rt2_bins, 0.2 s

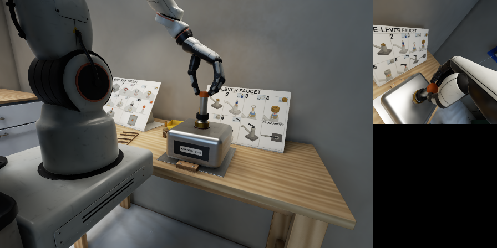R 516 -114 1093, 1 -3 -100, 34 -94 3, 30, tips 21 38 177, 30 90 178, 6 90 178, -18 86 173, -39 89 155. Base. Camera -200 -335 1181, 88 36 -29, 39 -92 5

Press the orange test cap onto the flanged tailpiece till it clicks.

0 128 128 128 128 128 128 227 128 129 127 128 128 128 128 128 128 128 128 128 128 128 128 128 128 128
